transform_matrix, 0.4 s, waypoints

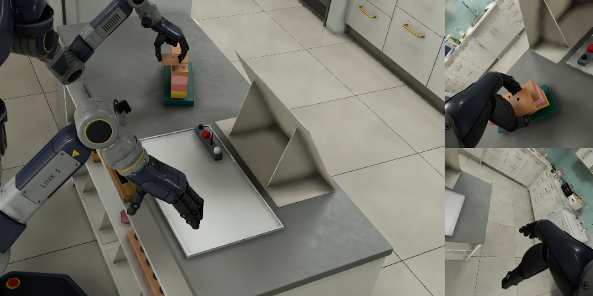R 468 -363 361, 0 0 -100, 100 0 0, 96, tips 15 -12 123, 21 106 124, 4 106 125, -13 107 122, -28 104 102. L 424 535 160, 0 -1 -100, -98 -18 1, 47, tips 15 -15 124, 23 -77 125, 6 -77 125, -10 -43 56, -22 -42 51. Base. Camera 505 -1142 1151, 6 78 -63, 100 0 9
right matrix: 0.000 1.000 -0.002 0.468 1.000 0.000 0.002 -0.363 0.002 -0.002 -1.000 0.361; gripper: 0.096; thumb: 0.015 -0.012 0.123; index: 0.021 0.106 0.124; middle: 0.004 0.106 0.125; ring: -0.013 0.107 0.122; little: -0.028 0.104 0.102
left matrix: 0.180 -0.984 -0.004 0.424 -0.984 -0.180 -0.008 0.535 0.007 0.006 -1.000 0.160; gripper: 0.047; thumb: 0.015 -0.015 0.124; index: 0.023 -0.077 0.125; middle: 0.006 -0.077 0.125; ring: -0.010 -0.043 0.056; little: -0.022 -0.042 0.051
base: 0.000 0.000 0.000

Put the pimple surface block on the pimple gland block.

right matrix: 0.000 1.000 -0.003 0.468 1.000 0.000 0.003 -0.363 0.003 -0.003 -1.000 0.361
left matrix: 0.124 -0.992 0.001 0.438 -0.992 -0.124 0.002 0.625 -0.002 -0.001 -1.000 0.160; gripper: 0.032; thumb: 0.016 -0.033 0.121; index: 0.023 -0.069 0.124; middle: 0.006 -0.069 0.123; ring: -0.010 -0.042 0.056; little: -0.021 -0.042 0.051
